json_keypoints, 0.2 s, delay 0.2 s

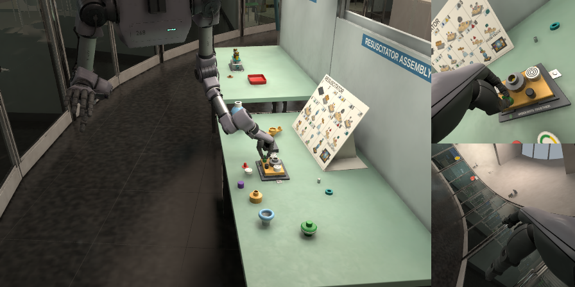R 450 -344 472, 69 -31 -65, 71 12 69, 96, tips 15 -12 123, 26 105 124, 5 106 125, -16 106 122, -40 102 103. L 232 410 65, 0 0 -100, -12 -99 0, 0, tips 15 -37 124, 21 -54 125, 5 -44 71, -11 -40 64, -27 -38 57. Base. Camera 1561 -398 916, -82 35 -45, 40 92 -2
{"right": {"points": [367.5, -306.6, 550.8, 409.1, -350.8, 432.1, 491.6, -336.6, 512.4], "thumb": [15.0, -12.1, 123.1], "index": [25.9, 105.4, 124.4], "middle": [5.0, 106.3, 125.3], "ring": [-16.1, 106.2, 121.7], "little": [-39.7, 102.0, 103.2]}, "left": {"points": [232.1, 409.8, 184.8, 230.4, 400.0, 64.8, 232.9, 419.8, 64.8], "thumb": [15.3, -36.7, 124.0], "index": [21.0, -53.8, 125.1], "middle": [5.0, -43.8, 71.3], "ring": [-11.4, -40.2, 63.6], "little": [-27.1, -37.5, 57.0]}, "base": [0.0, 0.0, 0.000]}

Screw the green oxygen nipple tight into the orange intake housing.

{"right": {"points": [367.1, -306.3, 550.5, 408.6, -350.4, 431.8, 491.1, -336.3, 512.1]}, "left": {"points": [231.3, 411.8, 184.6, 222.7, 405.9, 64.6, 239.2, 417.3, 64.5], "thumb": [16.3, -48.7, 120.0], "index": [20.2, -43.5, 120.8], "middle": [5.0, -43.9, 66.7], "ring": [-11.4, -40.2, 59.0], "little": [-27.1, -37.5, 55.0]}}
